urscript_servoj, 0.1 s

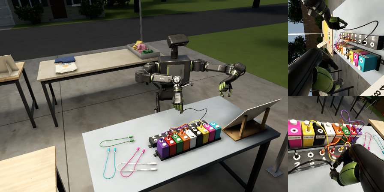R joints 99 23 -94 91 61 -79 97, 584 -41 139, 7 21 -97, 93 -36 -1, 1, tips 15 37 124, 16 60 125, 7 45 64, -10 42 58, -22 41 52. L joints 94 49 -68 72 113 -66 -90, 631 243 276, 71 -9 -70, 13 99 0, 13, tips 15 -27 124, 15 -67 125, 6 -44 74, -10 -40 66, -22 -39 60. Torso joints 360. Base. Camera 1755 -349 935, -87 3 -49, 5 100 -4
servoj([1.7358, 0.4007, -1.6364, 1.5950, 1.0716, -1.3749, 1.7013]) # right
rq_move(253) # right
set_thumb([0.015, 0.037, 0.124]) # right
set_index([0.016, 0.060, 0.125]) # right
set_middle([0.007, 0.045, 0.064]) # right
set_ring([-0.010, 0.042, 0.058]) # right
set_little([-0.022, 0.041, 0.052]) # right
servoj([1.6479, 0.8534, -1.1820, 1.2575, 1.9700, -1.1555, -1.5766]) # left
rq_move(220) # left
set_thumb([0.015, -0.027, 0.124]) # left
set_index([0.015, -0.067, 0.125]) # left
set_middle([0.006, -0.044, 0.074]) # left
set_ring([-0.010, -0.040, 0.066]) # left
set_little([-0.022, -0.039, 0.060]) # left
set_torso([0.360])
set_base([0.000, 0.000, 0.0000])

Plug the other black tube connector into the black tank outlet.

servoj([1.6973, 0.4624, -1.5814, 1.5923, 1.0397, -1.2466, 1.7170]) # right
rq_move(255) # right
set_thumb([0.016, 0.044, 0.122]) # right
set_index([0.017, 0.053, 0.123]) # right
set_ring([-0.010, 0.042, 0.057]) # right
set_little([-0.021, 0.041, 0.052]) # right
set_middle([0.006, -0.044, 0.073]) # left
set_little([-0.021, -0.039, 0.059]) # left
